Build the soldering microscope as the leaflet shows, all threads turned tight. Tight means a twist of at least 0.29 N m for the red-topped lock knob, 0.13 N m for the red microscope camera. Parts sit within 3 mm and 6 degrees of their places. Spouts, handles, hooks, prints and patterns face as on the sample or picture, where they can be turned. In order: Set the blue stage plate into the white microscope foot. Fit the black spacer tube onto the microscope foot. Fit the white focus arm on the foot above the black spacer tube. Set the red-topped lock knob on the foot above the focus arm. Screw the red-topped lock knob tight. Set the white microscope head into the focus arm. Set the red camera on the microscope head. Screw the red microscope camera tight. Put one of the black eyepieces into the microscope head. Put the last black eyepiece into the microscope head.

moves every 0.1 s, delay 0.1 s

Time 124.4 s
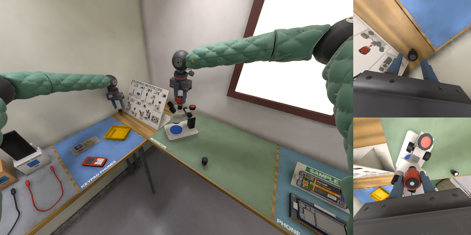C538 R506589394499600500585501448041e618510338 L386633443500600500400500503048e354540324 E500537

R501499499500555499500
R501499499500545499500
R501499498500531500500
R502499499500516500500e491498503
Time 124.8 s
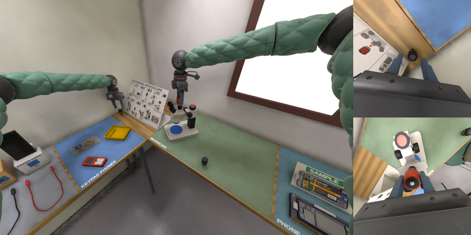C538 R506589394500600501520501402041e616503336 L386633443500600500400500503048e354540324 E500537

hold
R501499499500501500500
hold
hold
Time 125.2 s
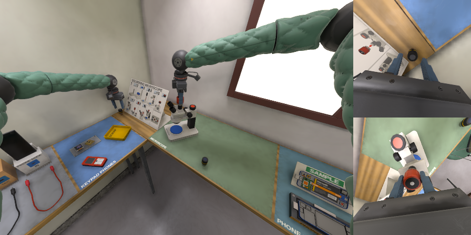C538 R506589394500600501510501401041e615501335 L386633443500600500400500503048e354540324 E500537

R501499498500489500510
R501499498500477500509
R501499499499464500500
R501498499500454500500
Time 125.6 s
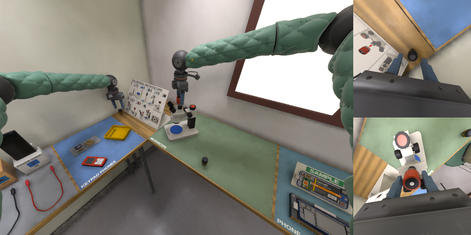C538 R506589394500600500533500406050e616503336 L386633443500600500400500503048e354540324 E500537

R502498499500449500500
R501498499500448500500e498519509
R500499499500449500500
R500499498500449500500
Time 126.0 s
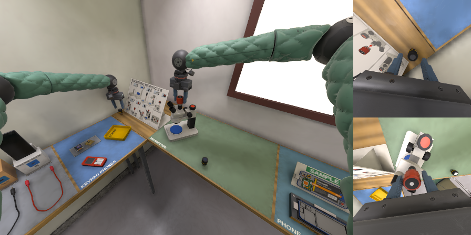C538 R506589394500600500585500447050e618510338 L386633442500600500400500503048e354540324 E500537

R501498498500449500500
R502499499500448500500e498518508
R502499499500449500500
R501498499500449500500
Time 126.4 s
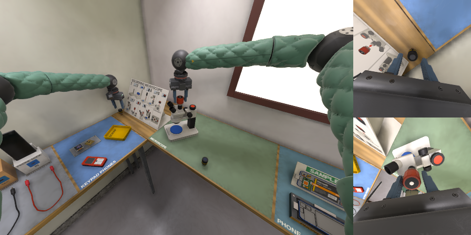C538 R506589394500600500598500522050e620516340 L386633442500600500400500503048e354540324 E500537

R501498499500448500500e497517507
R500499499500449501500
R500499498500449501500
R501498498500449500500e496516507
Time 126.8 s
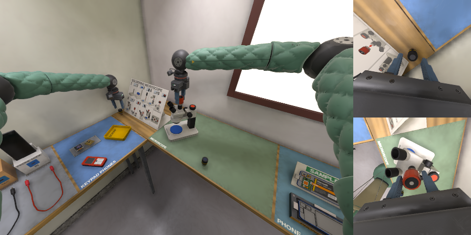C538 R506589394500600500547500588050e621522341 L386633442500600500400500503048e354540324 E500537

R502499499500448500500
R501498499500449500500e495513506
R501499499500448500500
R501498499500449500500
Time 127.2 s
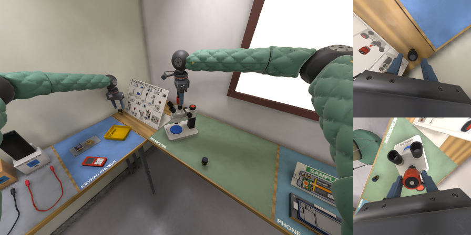C538 R506589394501600500471500596050e622526342 L386633442500600500400500503048e354540324 E500537

R501499499500448500500e495514506
R501499498500449500500
R501498498500448500500
R501498499499449500500e495511505
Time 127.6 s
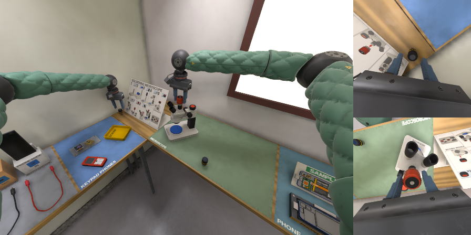C538 R506589394501600500412500547050e622531343 L386633442500600500400500503048e354540324 E500537

R501499499499449500500
R501499499500449500500
R501499499500449500500
R501498499500450500500e496510504
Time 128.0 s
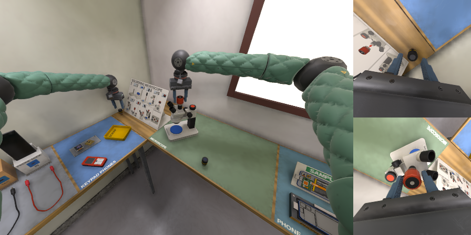C538 R506589394501600500404501472050e623535344 L386633442500600500400500503048e354540324 E500537

R501499498500459500500
R501499498500473500487
R501499499500496500500
R501498499500519500500
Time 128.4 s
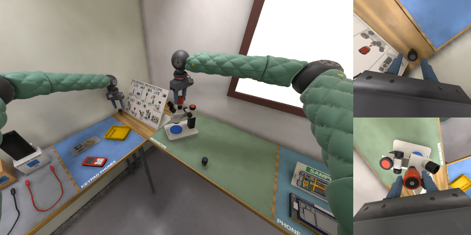C538 R506589394501600500429500429050e623537344 L386633442500600500400500503048e354540324 E500537

R501498499500538500500e495497502
R501498499500550500500
R501498499500556500500
R501498499501556500500e496495501
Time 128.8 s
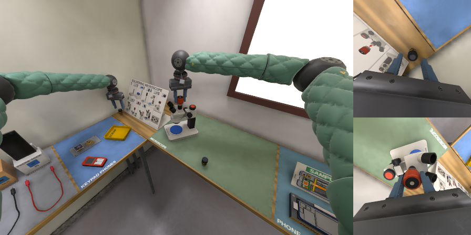C538 R506589394501600500402501481041e622535344 L386633442500600500400500503048e354540324 E500537

R501498499501556500500
R501498499501556500500
R501498499501555500500e495494501
R501498499501556500500
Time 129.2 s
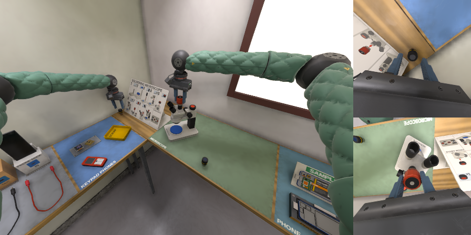C538 R506589394500600499414501551041e622532343 L386633442500600500400500503048e354540324 E500537

R501498499501556499500e494492501
R502498499501557500500
R502498499501555500500e493491501
R502498499500555499500
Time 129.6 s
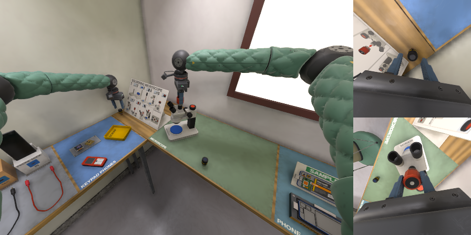C538 R506589394500600500492500600041e622527342 L386633442500600500400500503048e354540324 E500537

R501498499500556499500
R501498499501557499500
R501498499500556499500e490490502
R501498499500555499500
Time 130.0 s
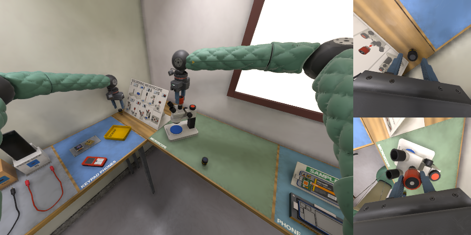C538 R506589394500600500569500573041e622522341 L386633442500600500400500503048e354540324 E500537

R501498498500556499500
R502498498500555499500e490490501
R502498499500555499500
R501498499500556499500
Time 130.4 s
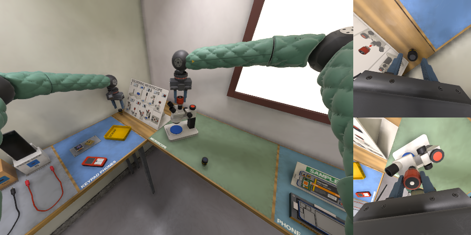C538 R506589394500600500600500498041e620516339 L386633442500600500400500503048e354540324 E500537

R501498499500555500500e489489501
R501499499500556500500
R502498499500556500500
R501498499500555499500
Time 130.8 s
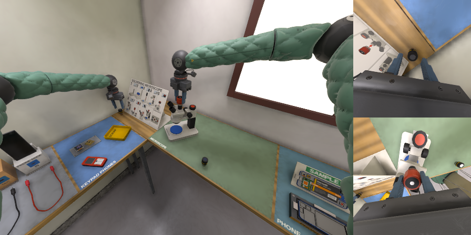C538 R506589394500600500565500424041e618509338 L386633443500600500400500503048e354540324 E500537

R501498499500544499500e487490501
R501498499500532500500
R502498499500517500500
R501498499500505500500
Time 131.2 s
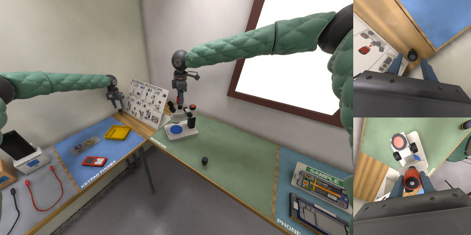C538 R506589394500600500515500401041e616503336 L386633443500600500400500503048e354540324 E500537

hold
hold
R501498498500500500510
R501498498500500500509
hold
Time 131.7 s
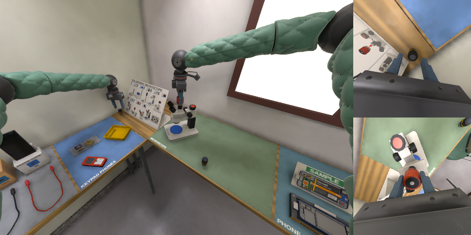C538 R506589394501600500510500401041e615502336 L386633442500600500400500503048e354540324 E500537

R501499499
R501499499500493500500
R501499499500482500500
R502499499500469501500
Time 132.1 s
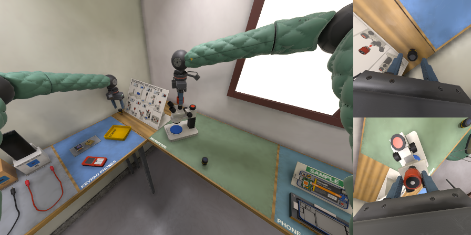C538 R506589394501600500515500401050e615503336 L386633442500600500400500503048e354540324 E500537

R502498499500456501500e501519509
R501499499500448500500
R500498498501444500500
R501499498500444500500
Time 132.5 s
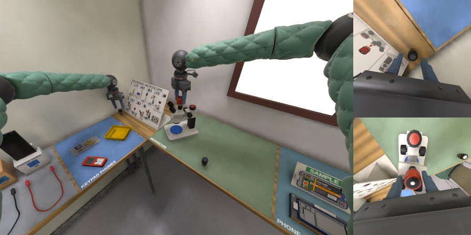C538 R506589394500600500569500427050e618508338 L386633442500600500400500503048e354540324 E500537

R501499499500443500500e499520508
R501499499500445500500
R501498498500445500500
R502499499500451500500
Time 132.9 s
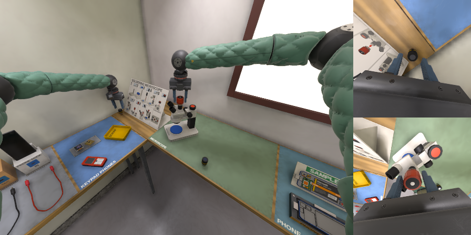C538 R506589394500600500600500503050e620515339 L386633442500600500400500503048e354540324 E500537

R501499499500462501500e497513506
R501498499500482501487
R501498498500507500500
R501498498500529500500
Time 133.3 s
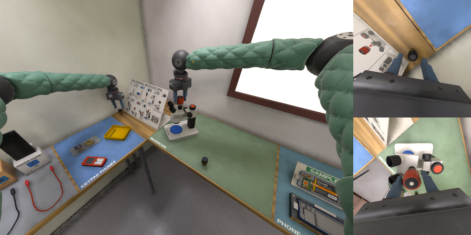C538 R506589394500600500584500554050e621519340 L386633442500600500400500503048e354540324 E500537

R500499499500545500500
R501499499500553500500e490491502
R501499499500556500500
R501499499500556500500
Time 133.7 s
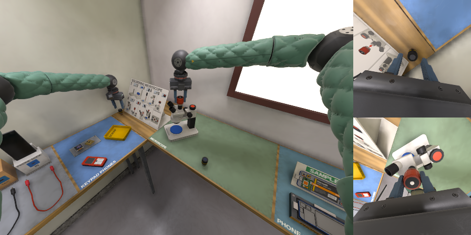C538 R506589394500600500600500498040e620515339 L386633442500600500400500503048e354540324 E500537

R501499499500555500500e490490500
R501499499500556500500
R501499499501556500500
R501499499501548500500
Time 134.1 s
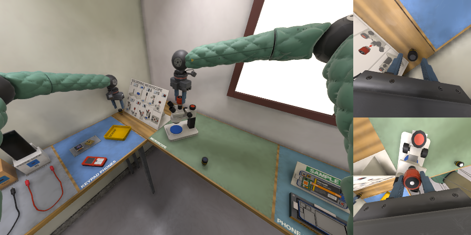C538 R506589394500600500565500424040e618508338 L386633443500600500400500503048e354540324 E500537

R501499500500538500500e489492502
R501499500500524500500
R501499499501510500500
hold
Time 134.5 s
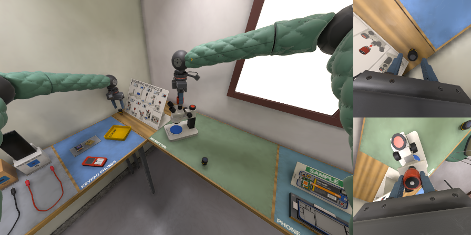C538 R506589394500600499513499401040e615503336 L386633443500600500400500503048e354540324 E500537

hold
R501499500500500500510
R501499499500500500509
R501499499
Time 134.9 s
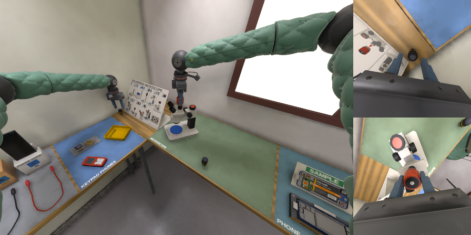C538 R506589394500600499511499401045e615503336 L386633443500600500400500503048e354540324 E500537

hold
R501498499501498500500
R501498498501488500500
R502498498500476500500
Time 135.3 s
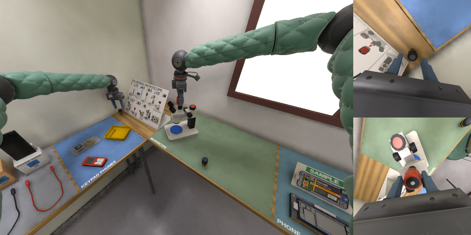C538 R506590394500600500512500401049e615503336 L386633442500600500400500503048e354540324 E500537

R502498499500462500500
R501499500500450500500
R501499499500445500500e499522510
R501499499500445500500
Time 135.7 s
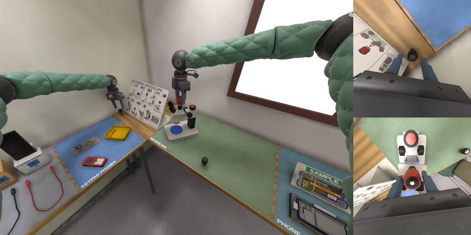C538 R506589394500600500561500421049e618508338 L386633443500600500400500503048e354540324 E500537

R500499498500444500500
R501498498500445500500e499520508
R501499499500444500500
R501499499500446500500
